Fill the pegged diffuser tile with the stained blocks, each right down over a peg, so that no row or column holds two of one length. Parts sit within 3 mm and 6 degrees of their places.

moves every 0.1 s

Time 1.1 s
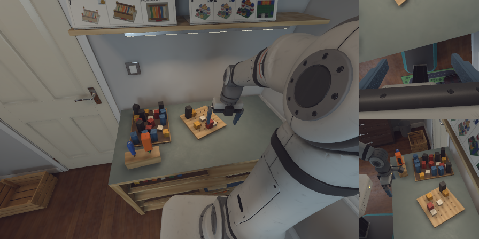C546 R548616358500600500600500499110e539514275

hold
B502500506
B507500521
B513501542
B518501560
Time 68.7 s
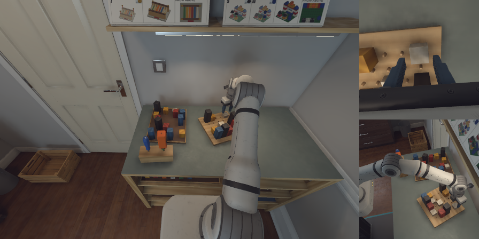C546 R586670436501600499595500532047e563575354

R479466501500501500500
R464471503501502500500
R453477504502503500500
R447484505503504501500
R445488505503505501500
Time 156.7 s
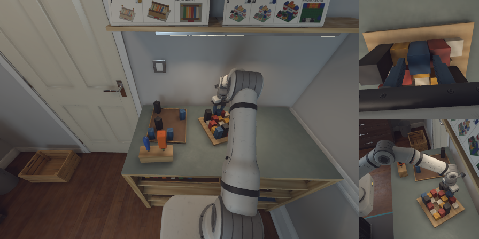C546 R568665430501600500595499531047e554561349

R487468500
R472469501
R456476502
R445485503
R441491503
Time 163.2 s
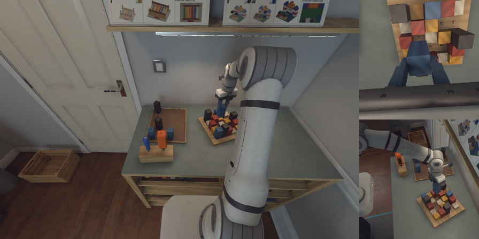C546 R566640409500600499595500532036e550536328

R501527498
R501529500
R500526499
R500521500
R499516500
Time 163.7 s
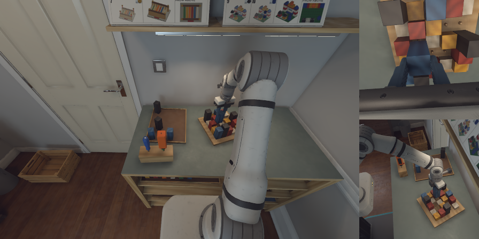C546 R566652409500600499595500532036e551540333

R499516501
R499516501
R499516500
R499516500
R500516500
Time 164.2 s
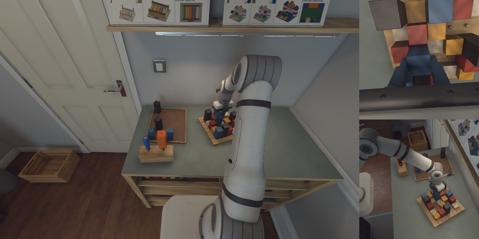C546 R565661409500600499595500532036e552544336

R501516500
R501515499
R500513499
R500510500
R500506500
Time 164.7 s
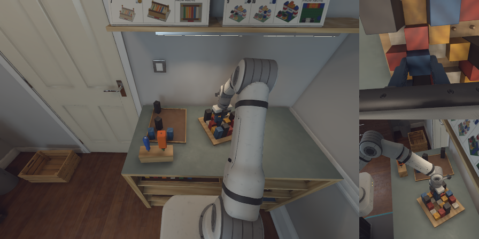C546 R566667409500600499595500532036e552547339

hold
hold
R500500500
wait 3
R500500500500500500511
hold
hold
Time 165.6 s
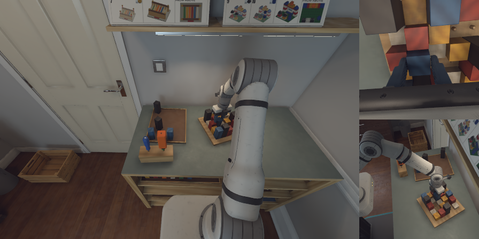C546 R566667409500600499595500532044e552547339

hold
R500496500
R500488500
R498479499
R492471497500499500500
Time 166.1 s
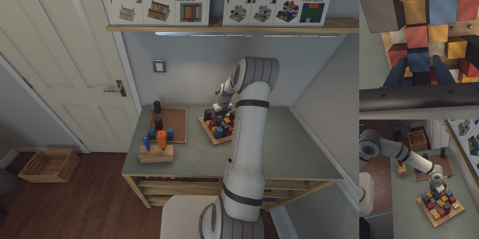C546 R565663409500600499595500532047e552545337

R481470495500496500500
R464475491500489500500
R451483487500482500500
R445490486500477500500
R444494486500474500500
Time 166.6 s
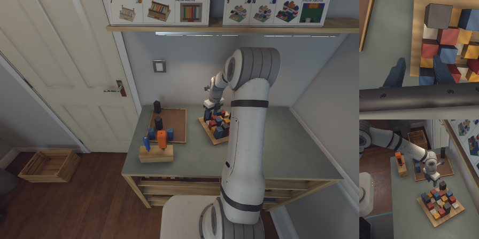C546 R547652404501600500585499552047e542537330

R444497486500473500500
R444497486500473500500
R444497486499474501500
R444497486499474501500
R444498486500474501500
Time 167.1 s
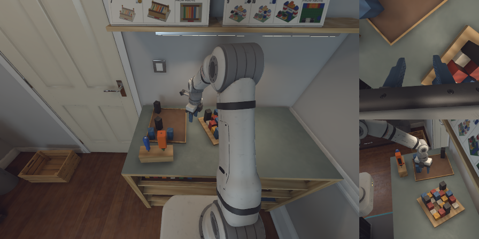C546 R519651397501600500552500585047e529533325

R444499485500474500500
R444500485500474500500
R446505487500477500500
R452512488500484501500
R463518491500492501500
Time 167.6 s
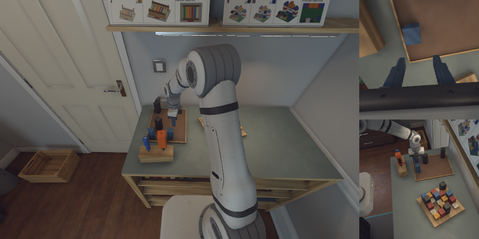C546 R491653390501600500514500599047e517534323

R478520495
R491517498
hold
R500502500
hold
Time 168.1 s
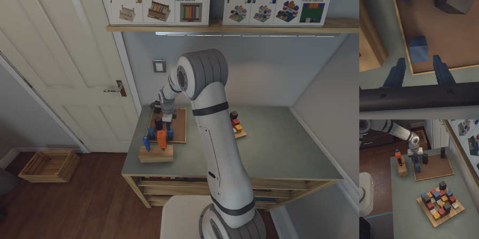C546 R485659389500600500512500599047e513537325

hold
R501509500500499500500
R501517500500498500500
R500524500
R500524500
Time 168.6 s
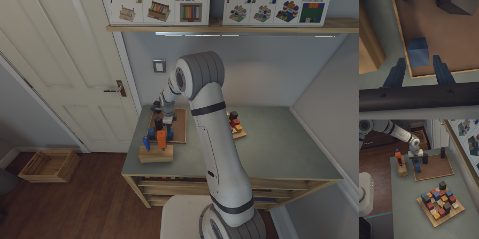C546 R485665389500600500511500599047e512540328

R500520500
R500513500
R500506500
R500502500
hold
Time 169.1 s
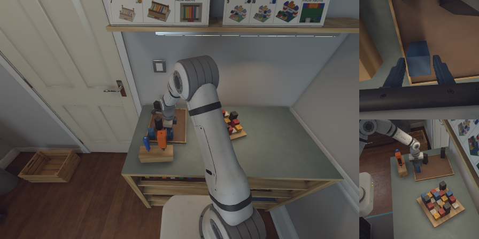C546 R485671389500600500511500599047e510543331

R500500500500500500481
hold
hold
hold
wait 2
R500489500
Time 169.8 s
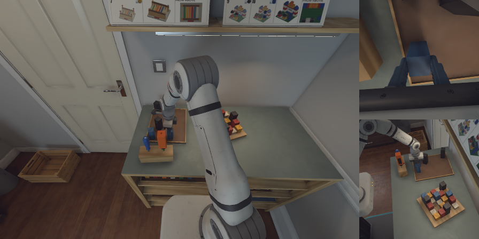C546 R485671389500600500511500599036e510543331

R500478500
R502467500
R507464500
R521463503500503500500
R537466505500508500500
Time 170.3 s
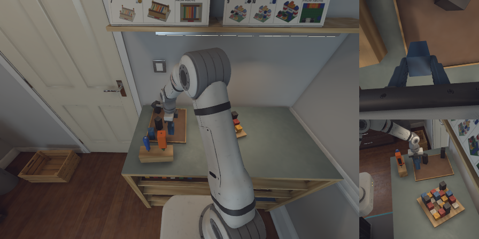C546 R489656390500600501512499599036e515536324

R549472508499514500500
R554478509499518500500
R556483510500521499500
R557485509500522499500
R557486509500522500500
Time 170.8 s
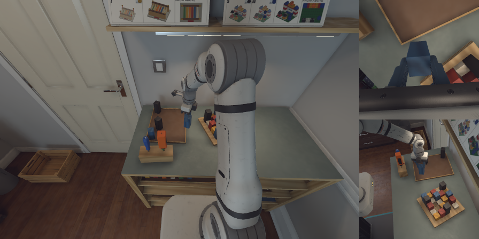C546 R516645394500600500542500591036e529530320

R558486510500522500500
R558486510500522499500
R557486509500522499500
R557486509500522499500
R557486510500522500500
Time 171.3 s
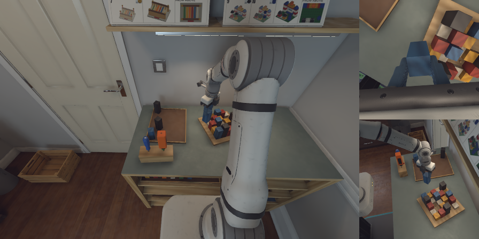C546 R545638399500600500573500568036e541529320

R558486510500522500500
R557486509500522500500
R557487509500520499500
R557490510500518499500
R552499509500512499500
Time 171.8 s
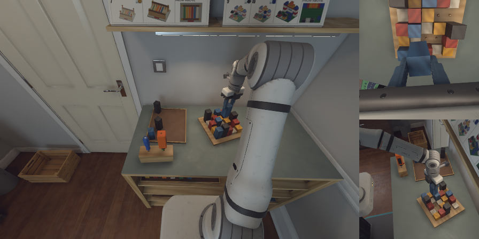C546 R574632404500600500593500537036e553532322

R545508507500506500500
R528514505
R513516503
R503511501500500499500
hold
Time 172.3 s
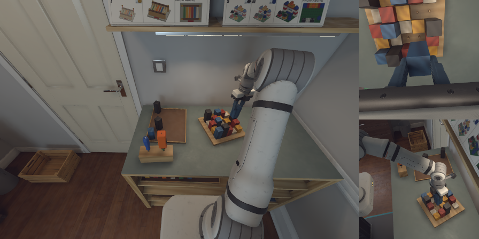C546 R587638406500600499595500532036e560537327

hold
hold
hold
R499502499501500500500
R499505498
R500510498
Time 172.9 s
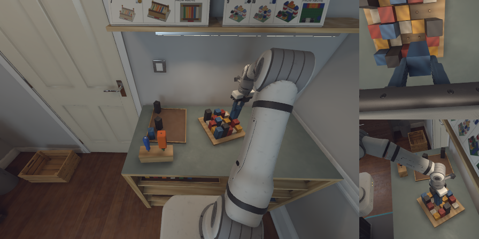C546 R587639406501600500595499532036e559537327

R500513500
R500516500
R500516500
R500516500
R500516500
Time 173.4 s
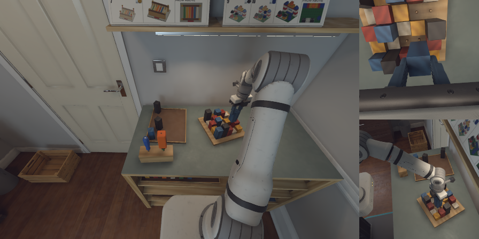C546 R587647406500600500595499532036e560540329

R499517500
R499517500
R500516500
R501516499
R501516500
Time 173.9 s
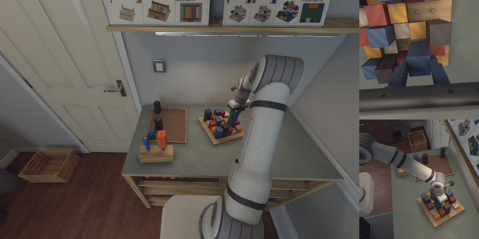C546 R587656406500600500595500532036e561543332

R501516501
R500516501
R500517500
R500516499
R500515499
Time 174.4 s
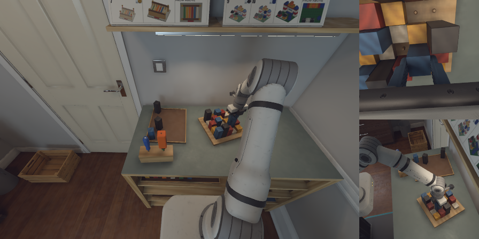C546 R587664406500600500595500532036e563547336

R500513499
R500511500
R500506500
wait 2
R500501500500500500511
hold
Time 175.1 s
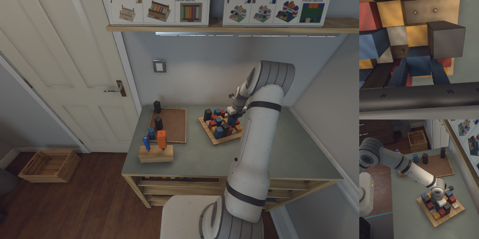C546 R587668406501600500595499532036e563549338

hold
hold
hold
hold
R500495499
R500486499
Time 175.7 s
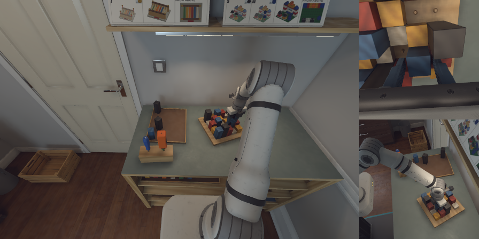C546 R587667406501600500595499532047e563548337

R500475500
R499467500
R492465499
R479468497500499500500
R464476495500496500500
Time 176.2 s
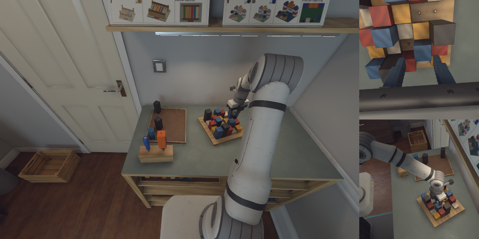C546 R583653405501600501595499532047e559541331

R453485494500491500500
R446492493499486500500
R443497493499482500500
R442499493500480501500
R443501493500479501500
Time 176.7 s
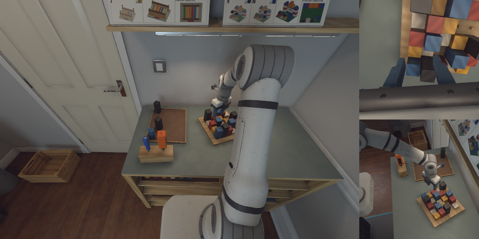C546 R557648402501600500584499555047e546535326

R443500492500478500500
R443501492500478500500
R443500493500479501500
R443500493499479501500
R443500493499479500500
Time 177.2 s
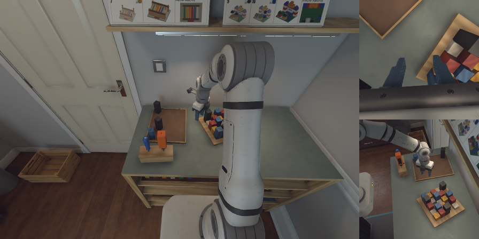C546 R528649398500600500557500582047e534533324

R442500493500479500500
R443500493500479501500
R443500493500479501500
R443500493500478500500
R443500493500478500500
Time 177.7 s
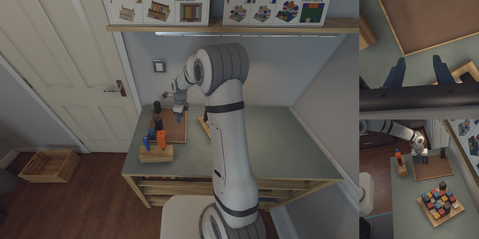C546 R498649395501600500523500597047e520534323

R443501492500479500500
R443501493500479501500
R443501493500481501500
R444503493500484500500
R447509493500488500500
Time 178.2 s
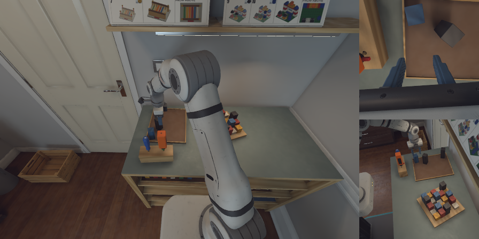C546 R470650391501600500489500599047e507538323

R452516494
R465521496500498501500
R481521498
R494515499
R499507500
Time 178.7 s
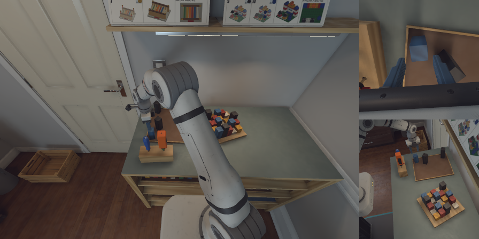C546 R455659389501600500483500599047e497545326

R500501500
hold
hold
hold
R501509500500499500500
R501518500
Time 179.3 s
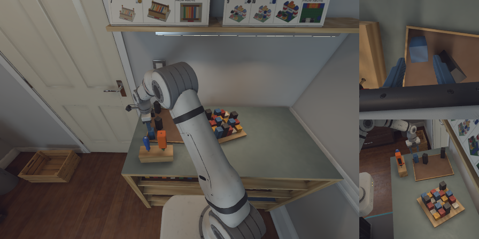C546 R455660390500600501483500598047e497546327

R501526500
R500526501500499500500
R500521500
R500515500
R500507500
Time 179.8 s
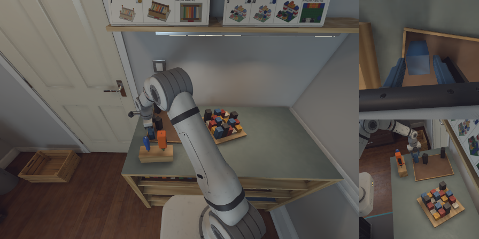C546 R455671390500600500481500598047e495551330

hold
hold
R500500499500500500481
hold
hold
